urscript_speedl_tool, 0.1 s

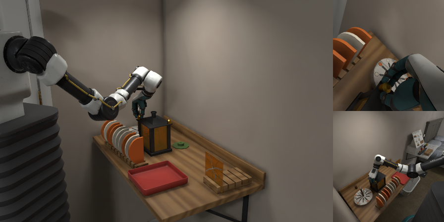R -144 494 1491, 1 100 -1, -65 1 76, 15, tips 14 32 124, 24 62 125, 6 62 125, -10 40 63, -21 39 57. Base. Camera 666, 0 30 95, 100 1 0

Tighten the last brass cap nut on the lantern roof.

speedl(in_tool([0.003, 0.005, -0.001, -0.04, -0.01, 1.88]), a=5)
rq_move(255)
set_thumb([0.011, 0.004, -0.002])
set_index([0.000, 0.000, 0.000])
set_middle([0.000, 0.000, 0.000])
set_ring([0.001, -0.001, -0.016])
set_little([0.000, 0.000, 0.000])
set_base([0.000, 0.000, 0.00])
